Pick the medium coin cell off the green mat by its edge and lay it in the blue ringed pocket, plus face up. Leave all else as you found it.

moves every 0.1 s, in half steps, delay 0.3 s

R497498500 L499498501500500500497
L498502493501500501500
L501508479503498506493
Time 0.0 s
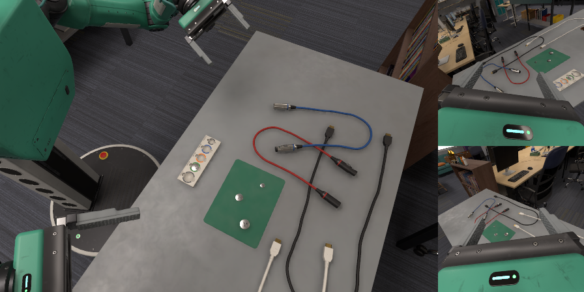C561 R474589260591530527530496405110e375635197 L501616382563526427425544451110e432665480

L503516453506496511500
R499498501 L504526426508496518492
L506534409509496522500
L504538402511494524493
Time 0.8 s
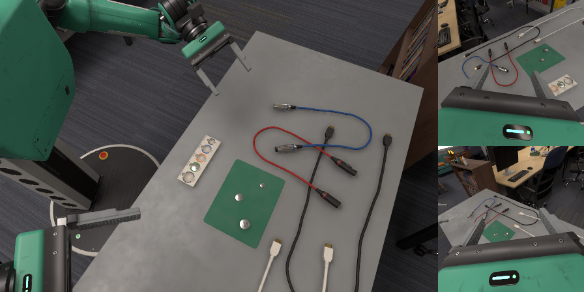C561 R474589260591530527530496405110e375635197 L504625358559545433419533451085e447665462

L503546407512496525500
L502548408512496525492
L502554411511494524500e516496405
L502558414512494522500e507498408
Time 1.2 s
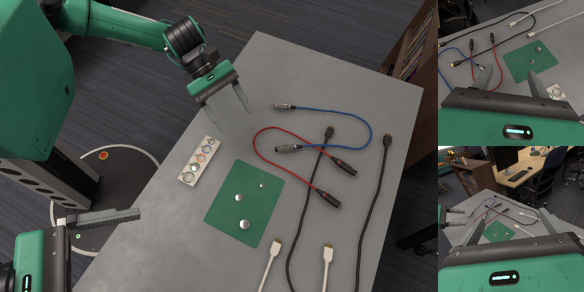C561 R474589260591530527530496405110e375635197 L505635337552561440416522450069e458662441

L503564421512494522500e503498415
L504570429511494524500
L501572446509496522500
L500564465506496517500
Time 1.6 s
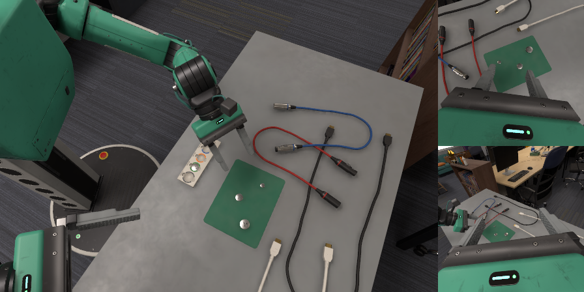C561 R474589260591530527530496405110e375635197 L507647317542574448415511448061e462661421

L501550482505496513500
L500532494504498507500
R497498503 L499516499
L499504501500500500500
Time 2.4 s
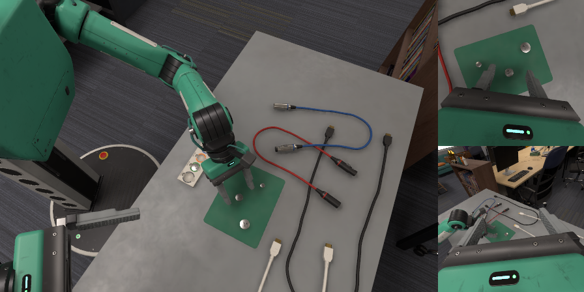C561 R474589260591530527530496405110e375635197 L508666305530585456417500445061e460662407

hold
L497496506
hold
L497496503
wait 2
L499500501500500500492
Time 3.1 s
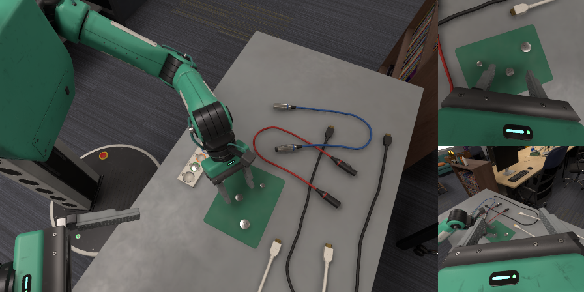C561 R474589260591530527530496405110e375635197 L508665306530585456417500445061e460662407

L500502500
L501506499500500500492
L501506496
L501508496500500500492
L501508499
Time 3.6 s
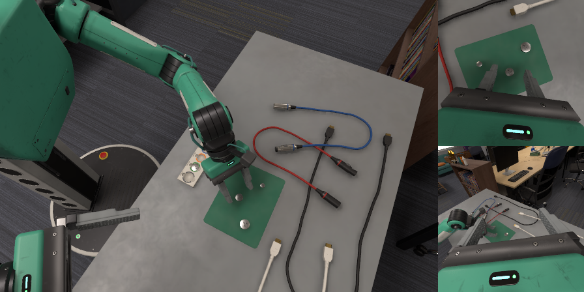C561 R474589260591530527530496405110e375635197 L508666306530585456417500445053e460662407

L500508500500500500492
L500508500
L500508500
L499508501
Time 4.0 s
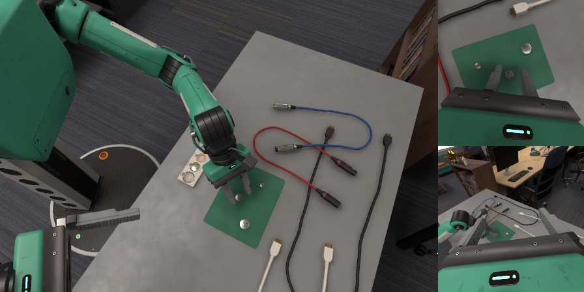C561 R474589260591530527530496405110e375635197 L508668304529585456417500445037e460662406

L497508503
L497510503
L499510501
L499508501
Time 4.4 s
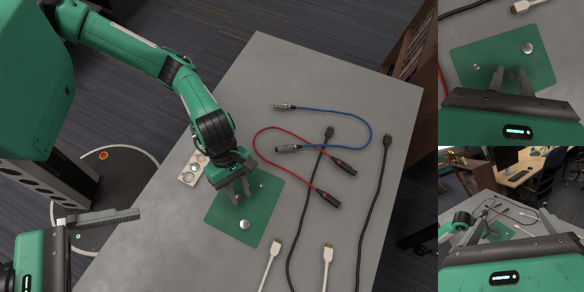C561 R474589260591530527530496405110e375635197 L509670304529585456417500445029e460663406

L499508501e493510496
L499510501
L499498501
hold
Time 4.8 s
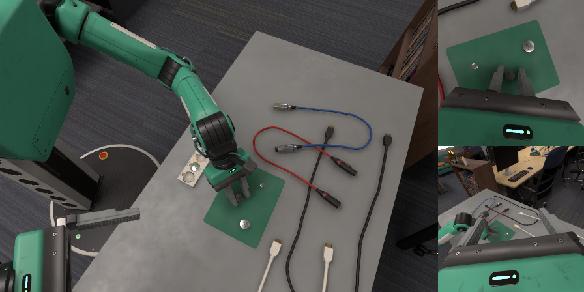C561 R474589260591530527530496405110e375635197 L509672304529585456417500445029e459664407

hold
hold
hold
hold
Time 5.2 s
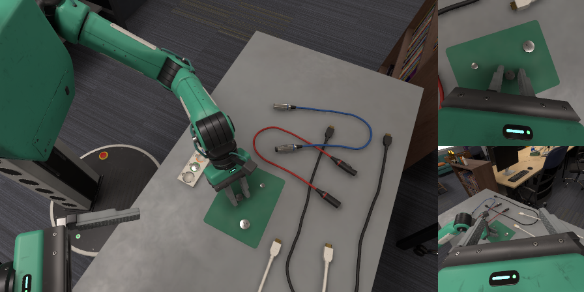C561 R474589260591530527530496405110e375635197 L509672304529585456417500445029e459665406

L497496503499500499497
L497496503499500499493
hold
L499496501500500500497
hold
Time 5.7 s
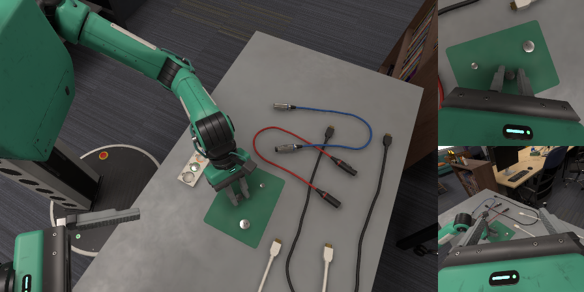C561 R474589260591530527530496405110e375635197 L509672304530584455417500445022e459665406

L499496501500500500496
hold
hold
hold
L497488503
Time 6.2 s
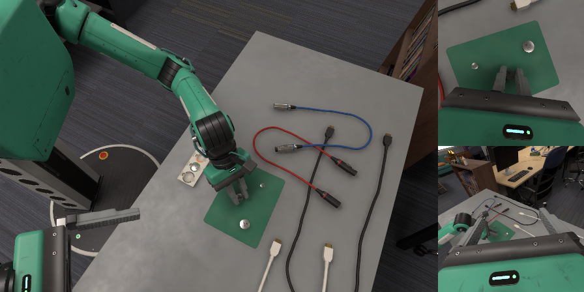C561 R474589260591530527530496405110e375635197 L509672304530585456417500445019e459665406

L495476509500498500500
L487460523500494500500
L474452542499492501500
L461454562499492501500
L453466576500492500500
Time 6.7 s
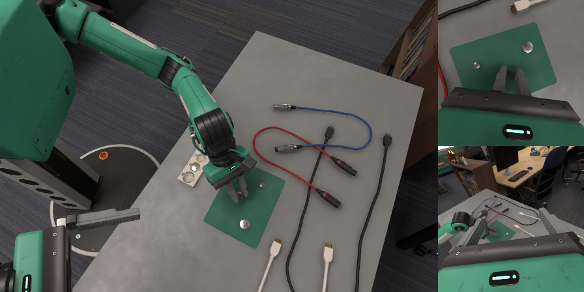C561 R474589260591530527530496405110e375635197 L508669305530585456417500444019e459664406

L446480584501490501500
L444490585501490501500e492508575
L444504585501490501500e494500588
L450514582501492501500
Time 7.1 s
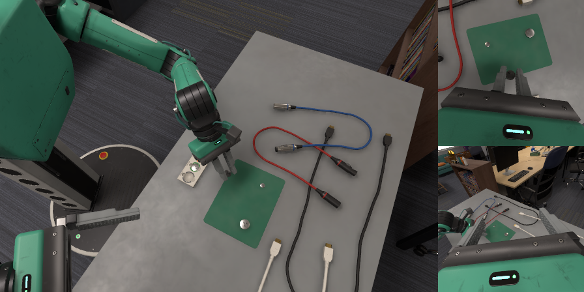C561 R474589260591530528530496405110e375635197 L500660319533584457421500439019e459665415

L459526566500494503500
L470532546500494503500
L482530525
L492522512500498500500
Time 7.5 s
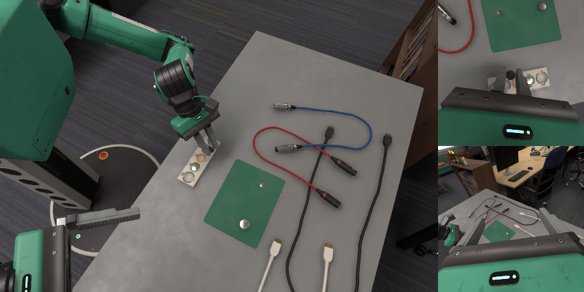C561 R474589260591530528530496405110e375635197 L489662336536584460425500433019e457667432

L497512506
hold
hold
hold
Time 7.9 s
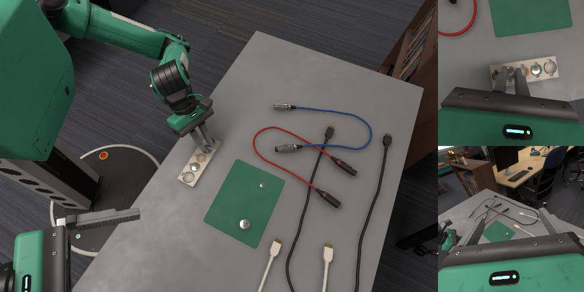C561 R474589260591530527530496405110e375635197 L486667341536585461427500431015e452671439

L499498501500502500515
L500498500499508499500
L500498500499516499500
L500500497497524497500
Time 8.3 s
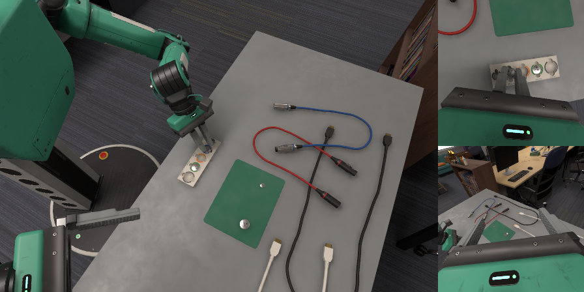C561 R474589260591530527530496405110e375635197 L486668341536585461427500432016e452671439

L501500496497528497500
L500500497499526499500
L499498499499520499500
hold
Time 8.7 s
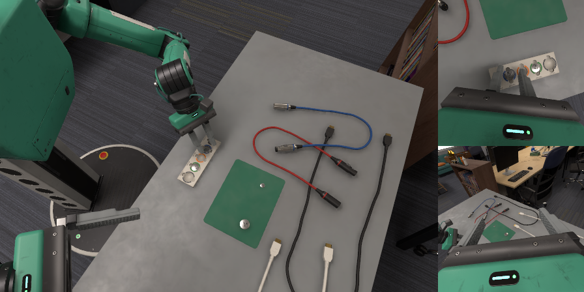C561 R474589260591530527530496405110e375635197 L486668340532584455418500442030e452670442

hold
hold
hold
hold
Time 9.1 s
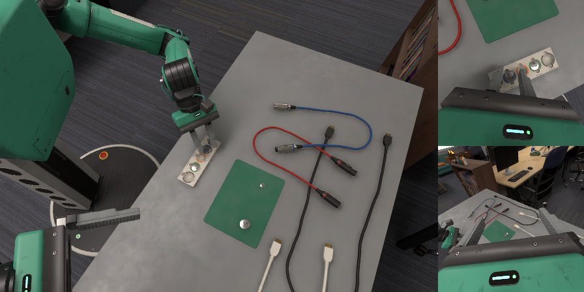C561 R474589260591530527530496405110e375635197 L486668339527583451412500452030e452669444

L499500501
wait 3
L499502501500500500497
L497504500
L497506500
L499508501
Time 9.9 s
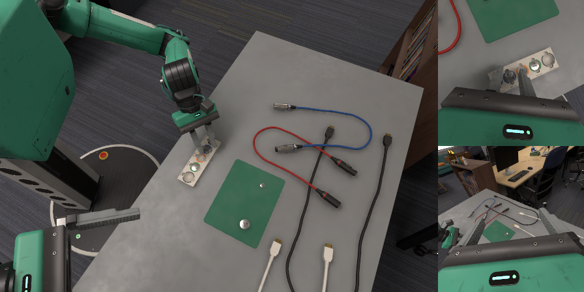C561 R474589260591530527530496405110e375635197 L486668339527583451412500452030e452670444

L499508501
L497504503
L497504503
L500504503
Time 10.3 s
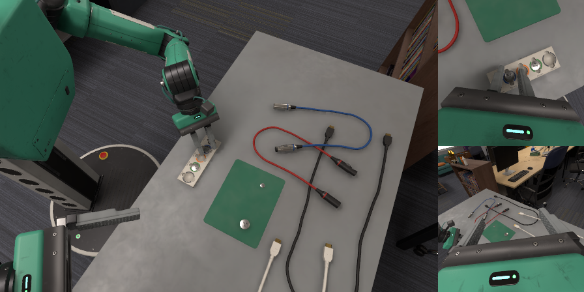C561 R474589260591530527530496405110e375635197 L486670339527583451412500452027e451670444

L500504503
L499498501
hold
hold
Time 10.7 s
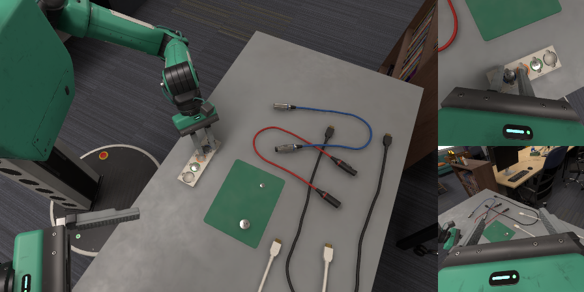C561 R474589260591530527530496405110e375635197 L486671339527583451412500452027e451671444

hold
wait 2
L500498503500500500497
hold
L499496501499500499497
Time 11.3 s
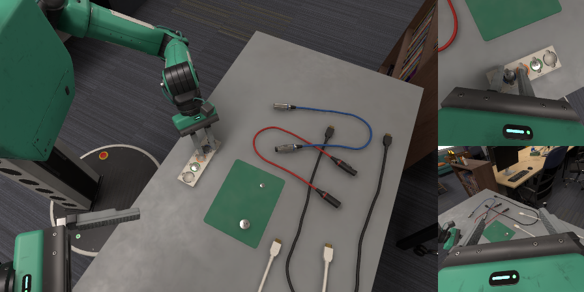C561 R474589260591530527530496405110e375635197 L486671339527583451412500452027e451671444

hold
L497498503500500500497
hold
L499498501500500500496
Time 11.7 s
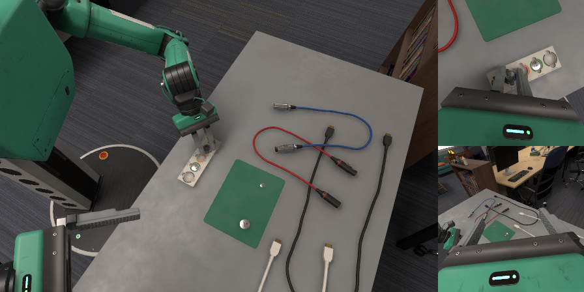C561 R474589260591530527530496405110e375635197 L486671339527583451412500452021e451671444

hold
hold
hold
L499496501
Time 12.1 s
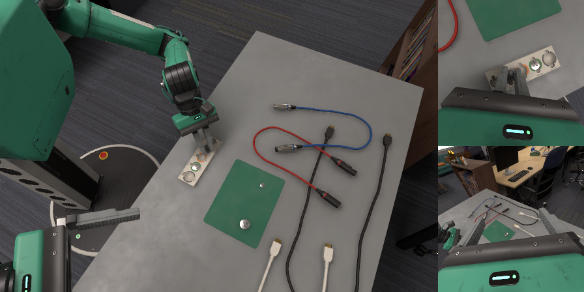C561 R474589260591530527530496405110e375635197 L486671339527583451412500452014e451671444

L499492501
L499490501
L499488499
L501490496500500500493
L505494494
L505496494500500500489
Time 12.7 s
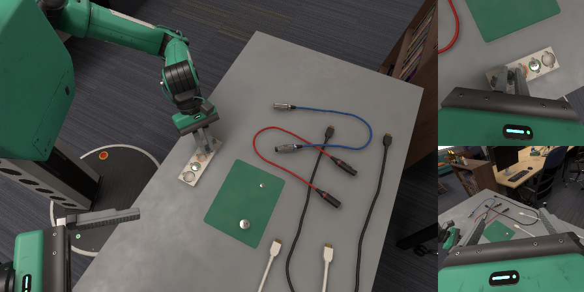C561 R474589260591530527530496405110e375635197 L486669339527583451412500452014e451670444

L505498494
L504500493
L504502493
L504504496
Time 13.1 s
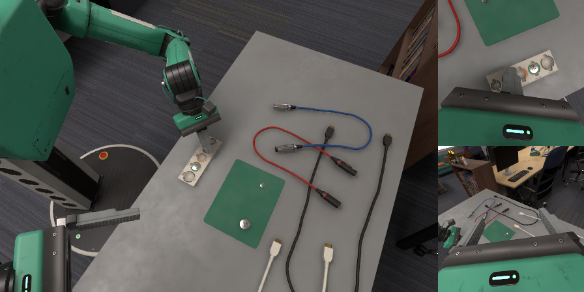C561 R474589260591530527530496405110e375635197 L488668337527583451412500452000e453669442

L503506497
L500506500
L499506501
L499504504
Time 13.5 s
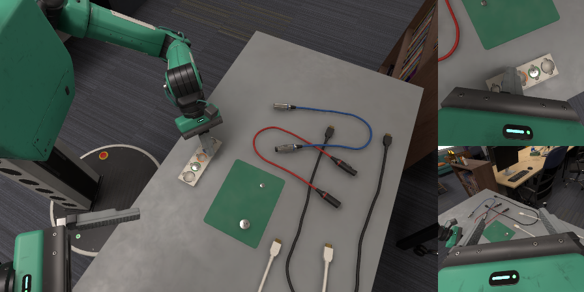C561 R474589260591530527530496405110e375635197 L489669336527583451412500452000e453669441

L497504503
L499504501
L499498501
hold
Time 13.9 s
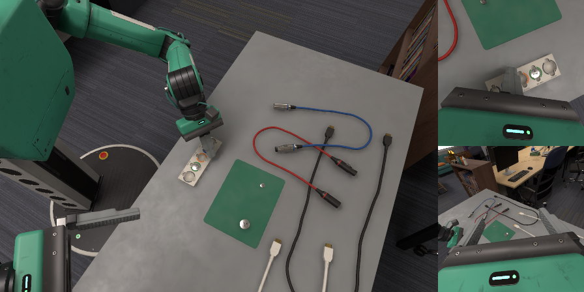C561 R474589260591530527530496405110e375635197 L489671335527583451412500452000e453670441

hold
hold
hold
hold
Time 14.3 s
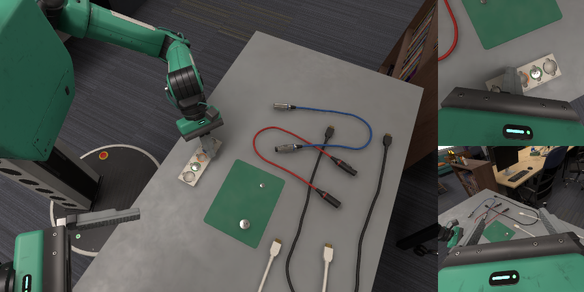C561 R474589260591530527530496405110e375635197 L489671335527583451412500452000e453670441

hold
L497496503
L495496506
L495496509
L493498510
L493498510
L495498509
L495498509
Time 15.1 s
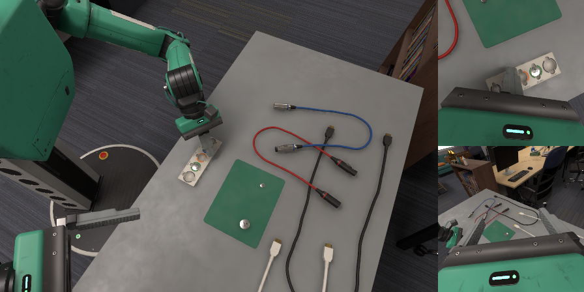C561 R474589260591530527530496405110e375635197 L488670336527583451412500452000e452670442

hold
hold
hold
L499490501
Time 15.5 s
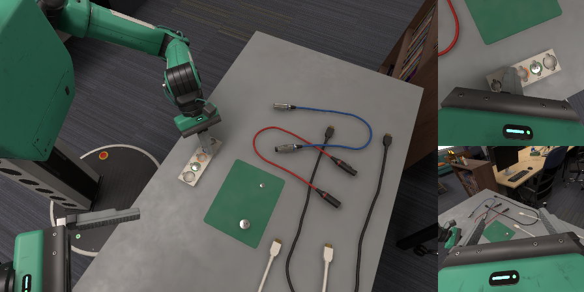C561 R474589260591530527530496405110e375635197 L488670338527583451412500452000e452670443

L497480503500500500525
L497460506
L495444509499502501540
L492430514500500500527
L491424516500500500519
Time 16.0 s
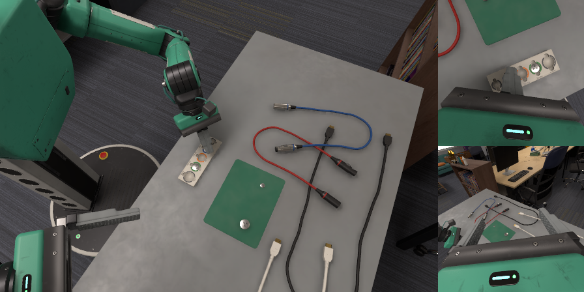C561 R474589260591530527530496405110e375635197 L487669338527583451412500452001e452669443

L491428516
L491438516
L493456513
L495472509
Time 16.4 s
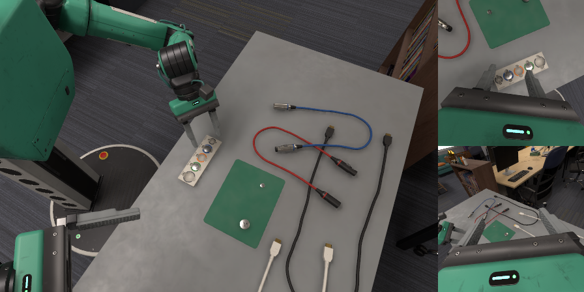C561 R474589260591530527530496405110e375635197 L486655340527583451412500452060e457662442

hold
L497496503
hold
hold
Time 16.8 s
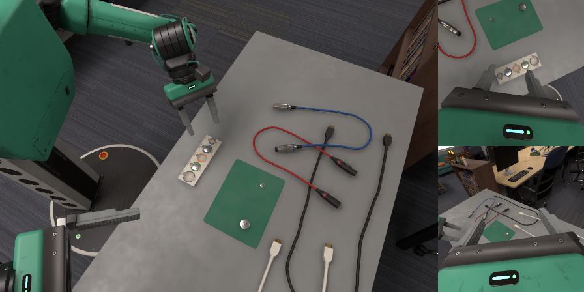C561 R474589260591530527530496405110e375635197 L485645343526583451412500452060e461657442

hold
hold
hold
hold
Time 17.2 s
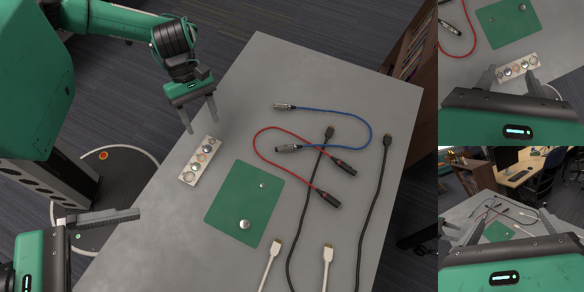C561 R474589260591530527530496405110e375635197 L485645343526583451412500452060e461657442

hold
hold
hold
hold
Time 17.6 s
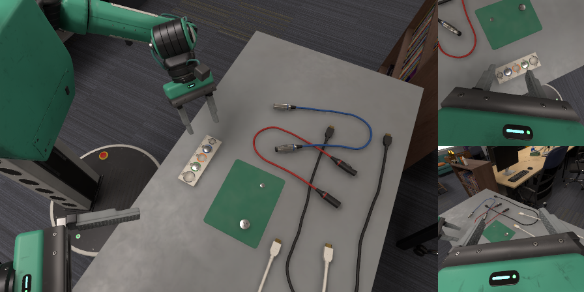C561 R474589260591530527530496405110e375635197 L485645343526583451412500452060e461657442

done
